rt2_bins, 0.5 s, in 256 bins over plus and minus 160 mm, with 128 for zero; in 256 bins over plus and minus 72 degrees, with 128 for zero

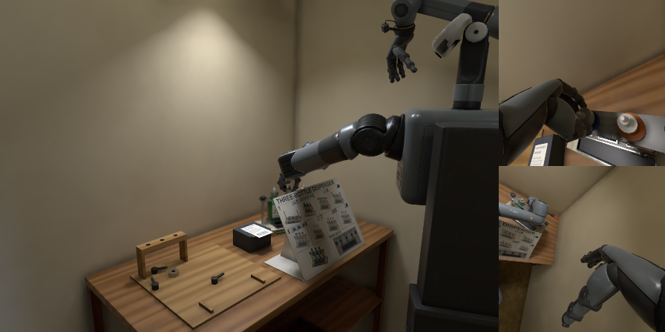R 386 117 691, -7 -39 -92, 89 39 -23, 96, tips 17 -13 122, 29 106 123, 6 107 125, -18 107 121. L 569 544 182, -1 1 -100, -23 -97 -1, 28, tips 17 -24 123, 26 -70 124, 6 -67 124, -13 -40 59. Base. Camera -967 268 653, 93 29 -23, 29 -96 -1

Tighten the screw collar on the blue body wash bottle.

0 128 128 128 128 128 128 0 128 128 128 128 128 128 128 128 128 128 128 128 129 128 127 128 128 38 221 128 128 128 128 128 128 128 128 128 128 127 127 128 128 128
